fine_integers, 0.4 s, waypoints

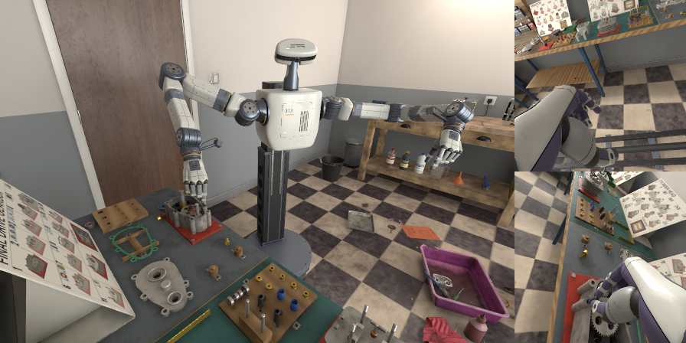R 368 -486 942, 5 0 -100, 100 1 5, 0, tips 15 39 124, 16 57 126, 7 45 64, -10 42 57, -22 41 52. L 532 380 1025, -19 -24 -95, -77 64 -1, 41, tips 15 -8 124, 15 -85 126, 7 -44 74, -10 -40 66, -22 -39 60. Base. Camera 1119 -567 1379, -85 32 -41, 35 94 1
36830,-48624,94242,21896,22016,620,0,1487,3853,12446,1591,5689,12554,656,4472,6447,-999,4191,5728,-2163,4111,5217,53232,37998,102485,12075,-25860,2016,4112,1531,-834,12449,1481,-8533,12569,656,-4358,7444,-986,-3983,6581,-2155,-3881,5985,0,0,0

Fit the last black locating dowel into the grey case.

36844,-48620,92922,21894,22025,601,0,1591,4587,12231,1682,4944,12268,652,4466,6426,-1043,4138,5776,-2130,4111,5214,53269,37983,102472,12074,-25858,2010,4128,1528,-858,12450,1478,-8514,12569,658,-4359,7454,-991,-3980,6572,-2133,-3877,5992,-8,8,-2
